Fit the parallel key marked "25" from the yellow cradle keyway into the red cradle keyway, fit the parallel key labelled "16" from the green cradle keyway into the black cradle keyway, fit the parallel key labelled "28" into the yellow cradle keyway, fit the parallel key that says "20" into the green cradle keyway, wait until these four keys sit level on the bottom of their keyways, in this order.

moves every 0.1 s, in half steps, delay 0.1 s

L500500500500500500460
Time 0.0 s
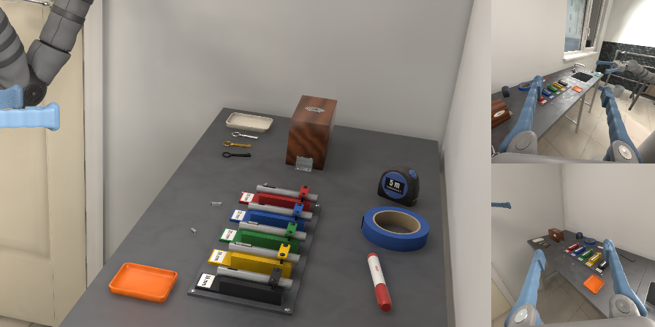C525 R437589474583507556556484419124e310611407 L446571591536507407407506464124e388638625

L508506488503496503460
L517516467508492508460
L534530439514486515500
L549542415519480520500e505506476
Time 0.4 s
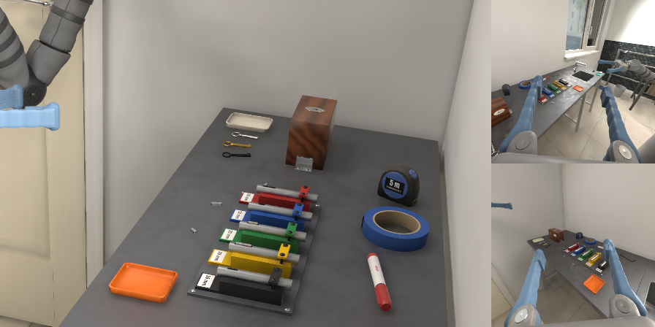C525 R437589474583507556556484419124e310611407 L448573588538510408407504462117e388638625

L559552397522474524460e512504473
L563556388525472527460e523500472
L566560383525470529460e531494485
L566560383525470529460e542480513
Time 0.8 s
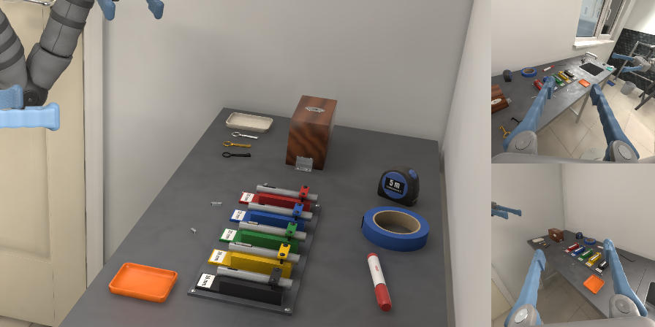C525 R437589474583507556556484419124e310611408 L456581573546526415413497451065e389639621

L568560380527470529460e556462539
L566560381527470529460e578442554
L565558385525470527460e599418566
L560556392524472525460e617384585
